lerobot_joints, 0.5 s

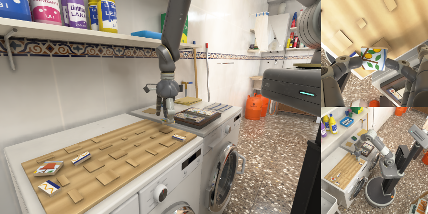R joints 20 39 -20 118 20 32 10, 426 -285 79, 0 0 -100, 18 -98 0, 46, tips 0 -37 160, 30 101 174, 0 32 161, -30 102 174. Torso joints 874. Base. Camera 425 401 324, 5 -96 -27, -100 -4 -1
{"j1.pos": 20.3, "j2.pos": 38.8, "j3.pos": -20.4, "j4.pos": 118.3, "j5.pos": 20.0, "j6.pos": 32.3, "j7.pos": 9.7, "grip.pos": 30, "thumb_x.pos": 0.0, "thumb_y.pos": -37.2, "thumb_z.pos": 159.9, "index_x.pos": 30.3, "index_y.pos": 101.1, "index_z.pos": 174.0, "middle_x.pos": 0.0, "middle_y.pos": 32.0, "middle_z.pos": 160.7, "ring_x.pos": -30.3, "ring_y.pos": 102.0, "ring_z.pos": 174.0, "t1.pos": 874.1, "forward.pos": 0.0, "left.pos": 0.0, "turn_left.pos": 0.0}

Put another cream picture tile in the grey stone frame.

{"j1.pos": 42.8, "j2.pos": 42.1, "j3.pos": -14.5, "j4.pos": 109.8, "j5.pos": 10.1, "j6.pos": 35.5, "j7.pos": -20.9, "grip.pos": 21, "thumb_x.pos": 0.0, "thumb_y.pos": -30.7, "thumb_z.pos": 157.1, "index_x.pos": 30.3, "index_y.pos": 100.8, "index_z.pos": 174.2, "middle_x.pos": 0.0, "middle_y.pos": 21.5, "middle_z.pos": 156.9, "ring_x.pos": -30.3, "ring_y.pos": 108.4, "ring_z.pos": 169.6, "t1.pos": 874.1, "forward.pos": 0.1, "left.pos": 0.0, "turn_left.pos": 0.0}
